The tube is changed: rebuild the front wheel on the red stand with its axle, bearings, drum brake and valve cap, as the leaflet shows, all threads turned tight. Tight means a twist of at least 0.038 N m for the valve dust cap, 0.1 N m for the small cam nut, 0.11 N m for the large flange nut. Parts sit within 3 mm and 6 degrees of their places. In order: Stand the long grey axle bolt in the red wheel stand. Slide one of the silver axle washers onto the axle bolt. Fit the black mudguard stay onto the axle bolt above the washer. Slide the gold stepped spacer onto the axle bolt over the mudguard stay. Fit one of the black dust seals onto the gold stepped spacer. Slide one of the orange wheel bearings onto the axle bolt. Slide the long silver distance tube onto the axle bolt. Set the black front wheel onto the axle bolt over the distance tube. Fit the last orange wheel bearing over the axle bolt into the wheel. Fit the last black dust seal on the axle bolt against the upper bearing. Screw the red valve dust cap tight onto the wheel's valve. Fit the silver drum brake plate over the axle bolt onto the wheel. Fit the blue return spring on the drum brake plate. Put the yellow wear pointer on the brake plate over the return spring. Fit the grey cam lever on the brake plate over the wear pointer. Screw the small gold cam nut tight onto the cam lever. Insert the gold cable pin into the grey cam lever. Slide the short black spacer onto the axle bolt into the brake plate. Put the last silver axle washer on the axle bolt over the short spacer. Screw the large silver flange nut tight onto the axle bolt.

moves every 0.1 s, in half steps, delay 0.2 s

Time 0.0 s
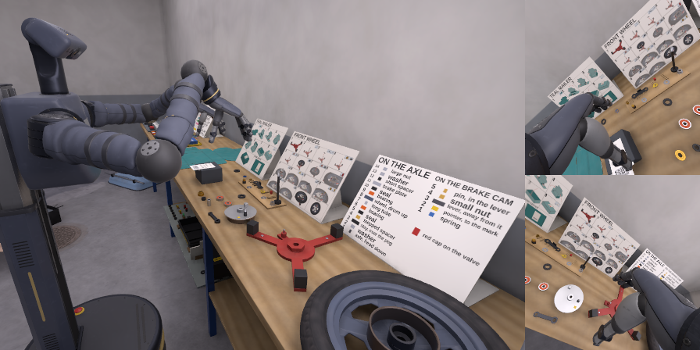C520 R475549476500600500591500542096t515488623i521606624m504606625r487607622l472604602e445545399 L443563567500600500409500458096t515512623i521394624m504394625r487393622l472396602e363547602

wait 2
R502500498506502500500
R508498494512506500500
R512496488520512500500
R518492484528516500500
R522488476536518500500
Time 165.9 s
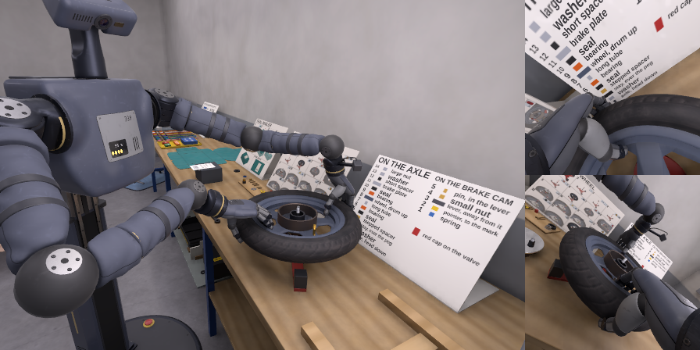C520 R495605424530594514583467544065t515510625i521593628m504589625r487593622l473591608e431568330 L563605456470594483416465457063t516494624i521415625m504415625r488415621l472418609e492555505

R494502500e500502500 L496498500l501504500
R494502500e498504502 L496498500
R492502500e498504500 L496500500
R492504500e498504500 L494500500
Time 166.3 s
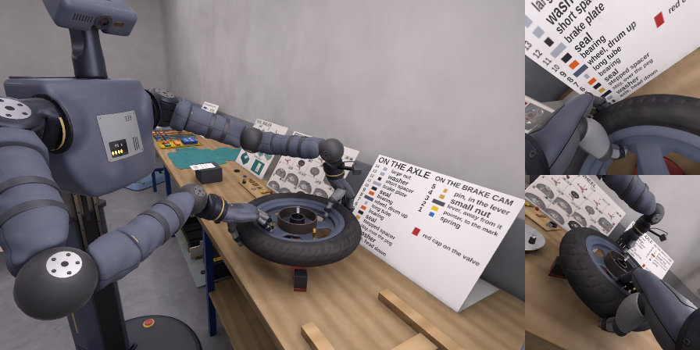C520 R495607424530594514583466544065t515510625i521593628m504589625r487593622l473591608e430569331 L563608456470594483416465457063t516494624i521415625m504415625r488415621l472418609e492556504

R494502498e498502500 L494498500
R494502498e498502500 L496498502
R492502500e500502500 L496500500
R492502500e500504500 L496500500
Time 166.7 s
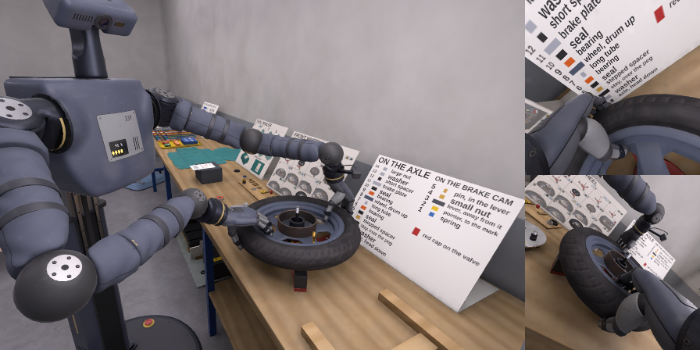C520 R495610424530594514583466544065t515510625i521593628m504589625r487593622l473591608e429570331 L563610456470594483416465458063t516494624i521415625m504415625r488415622l472418609e491557504

Re500502500
R494498498
hold
hold
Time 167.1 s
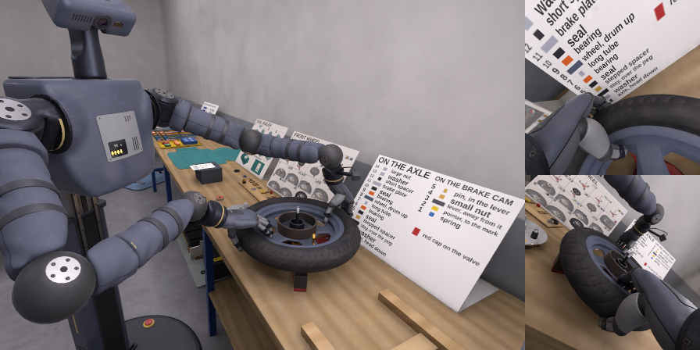C520 R495611424531594514583466544065t515511625i521594628m504590625r487593622l472592608e429571331 L563611456470594483416466458063t516494624i521416625m504416625r488415622l472418609e491558504

R494500500 L496500500
R496504500 L496504500
R496508498t501534493i500493501m500486499r501493501 L496506500
R496512498 L496510500
hold
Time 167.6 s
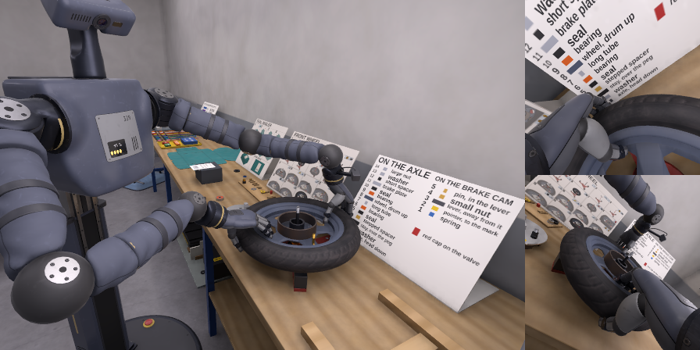C520 R495611424531594514583466544065t515512625i521594628m504591625r487594622l472592608e429572331 L563612456470594483416466458063t516494624i521416625m505416625r488415621l472418609e491558503

hold
Ri500491501r500494500l500497501
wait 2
R500510500500500504500t500521497i500495501m500490500r500496500l500498501
R500504500t500505500i500499500m500497500r500499500l500499500
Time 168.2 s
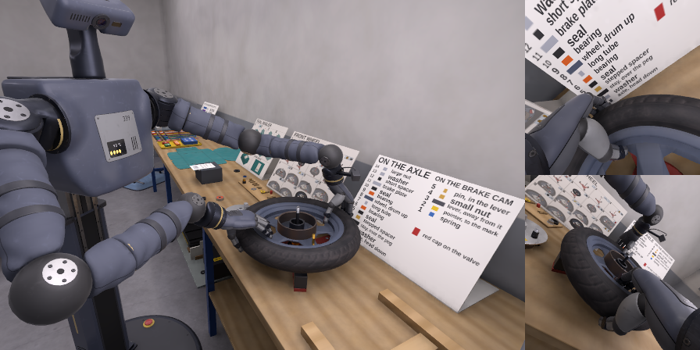C520 R495612425532594515582465544065t515512625i520594627m504591625r487594622l472593608e428572331 L563612456470594483416466458063t516494624i521416625m505416625r488415621l472418609e491558503

R500496498t500499500i500501500m500501500r500501500l500501500
R500488500t500498500i500502500m500502500r500502500l500502499
R498478500t500498500i500503500m500504500r500504500l500503499
R498466500t500495499i500503499m500505500r500506500l499506498e514476496 Lt499464494i499519498m500511498r500506500l501504501
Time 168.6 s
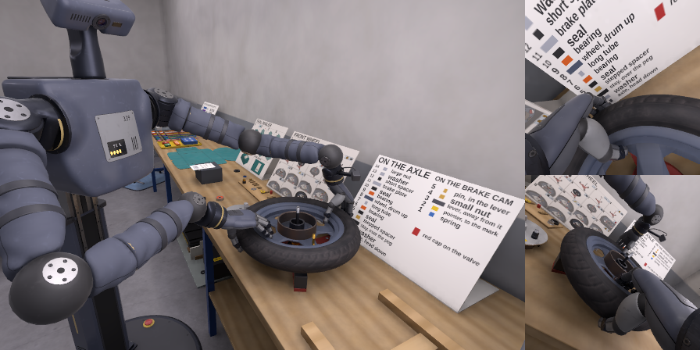C520 R495611425531594515583466545070t515509625i520596627m504593625r487595622l473592608e429571331 L563612456470594483416466457063t515494624i521417625m505416625r488415622l472418609e491558503

R500444500t500480498i501506498m500513500r500509500l500508497e520464492
R502424500t500479497i501507498r500508500l500508496e524458492
R500414500t500484497m500506500l500506497e526454492 Ll501503500
R500414500t500497500i500503499m501500500e526452494
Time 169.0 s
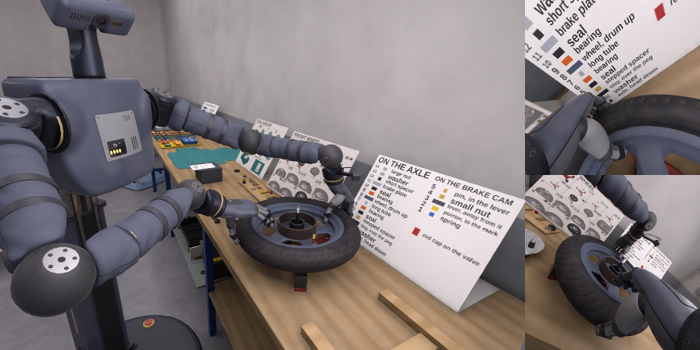C520 R495599424531594515583466544096t515490623i521602625m503605626r487605622l473600605e433565330 L563612456470594483416466458063t515494624i521417625m504416625r488416622l472418610e491558503

R500432500t500503501r500499500
R500454500i500502500m500499500r500498500
R500478500t500503501
hold
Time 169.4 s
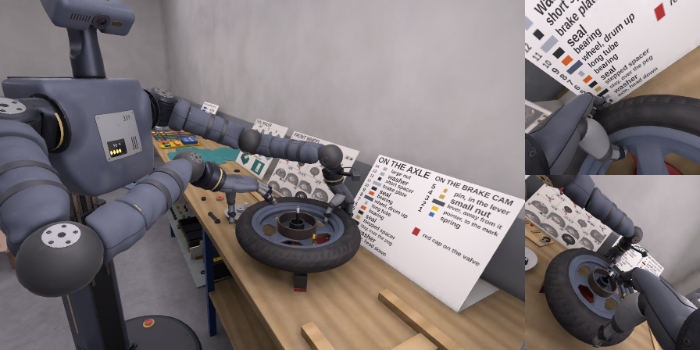C520 R494584424530594515583466544096t515488623i521606624m504605626r487606622l472603603e437556329 L563612456470594483416466458063t515494624i521417625m504416625r488415622l472418609e491558503

R500500500i500498501
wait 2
Ri500501500
R502502500
R506504500
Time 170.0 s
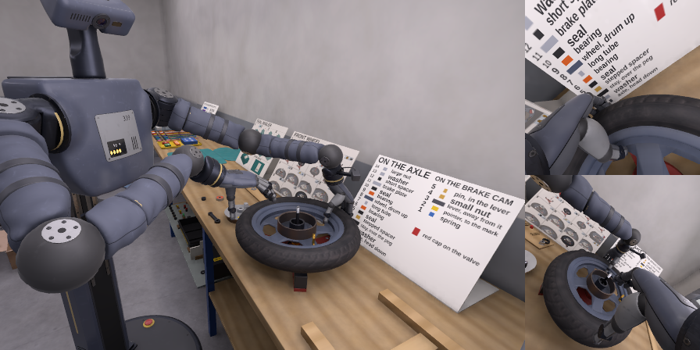C520 R495583424530594515583466544096t515489624i521604625m504605626r487605622l472603603e437556329 L563612456470594483416466457063t515494624i521417625m504416625r488415622l472418609e491558503

hold
hold
R500500500
hold
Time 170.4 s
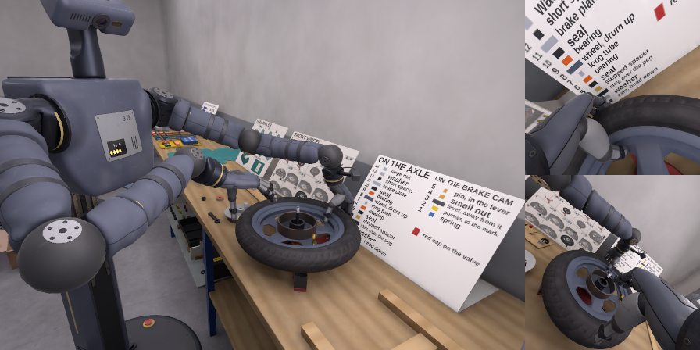C520 R495584424530594515583466544096t515489624i521603625m504605626r487605622l472603603e437556329 L563612456470594483416466457063t515494624i521417625m504416625r488415622l472418609e491558503

hold
R500492486
R500480468500502500500
R502466446498506502500
R502454428498506502500
R502446414500506502500e454444440
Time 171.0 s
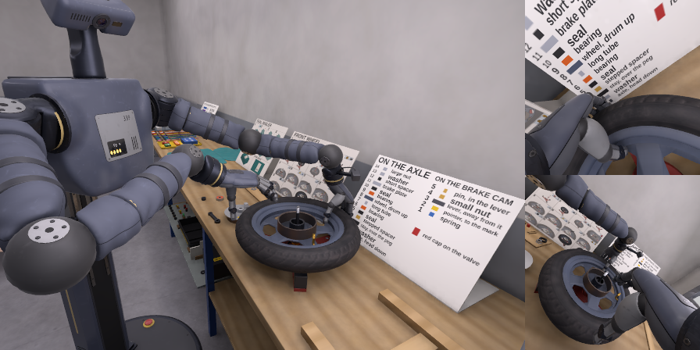C520 R496580418530594513584467543096t515489624i521603625m504605626r487605622l472603603e434553324 L563612456470594483416466457063t515494624i521417625m504416625r488415622l472418609e491558503

R500442404500508504500
R494440400498508504500
R490438400500508504500
R482440402500506504500
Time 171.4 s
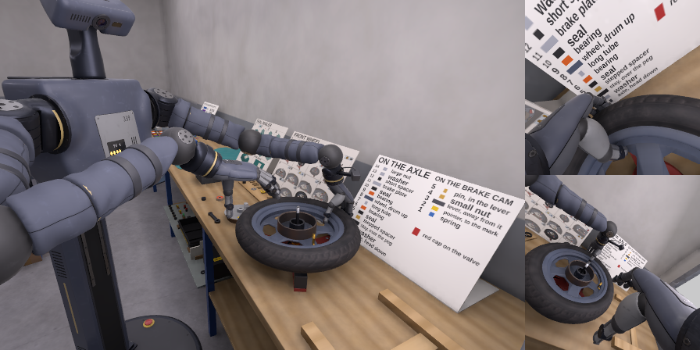C520 R495567397529595511587469538096t515489624i521603625m504605626r487605622l472603603e422541311 L563612456470594483416466457063t515494624i521417625m504416625r488416622l472418609e491558503

R476442402498506504500
R470444402498508504500
R462446404500508504500e404462470
R456448406500506502500
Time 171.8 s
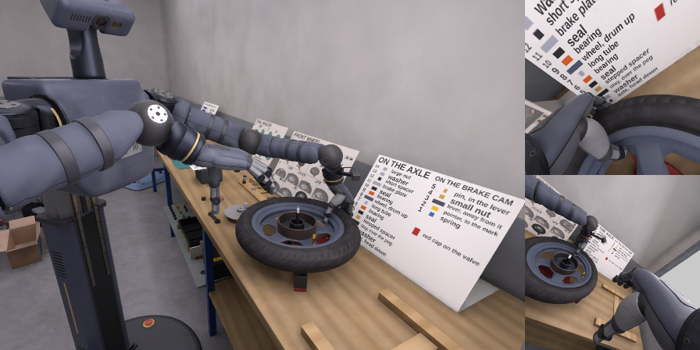C520 R490554375527596509590471534096t515489624i521603625m504605626r487605622l472603603e404532302 L563612456470594483416466457063t515494624i521417625m504416625r488415622l472418609e491558503

R452450408500506502500
R452454416500506504500
R456458426498506504500
R468468444
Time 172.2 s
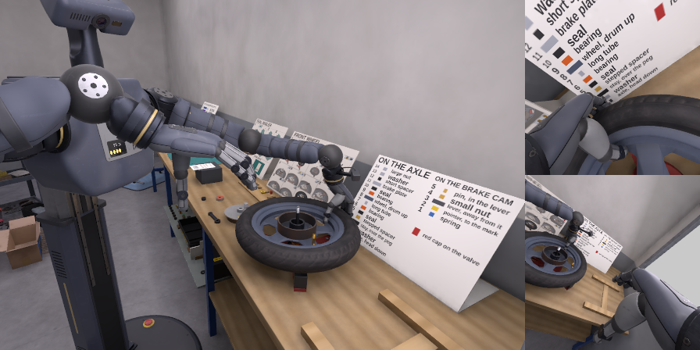C520 R478542353526596508592473529096t515489624i521603625m504605626r487605622l472603603e383526299 L563612456470594483416466457063t515494624i521416625m504416625r488415622l472418609e491558503

R478480462500502502500
R488490478
R496496492
hold
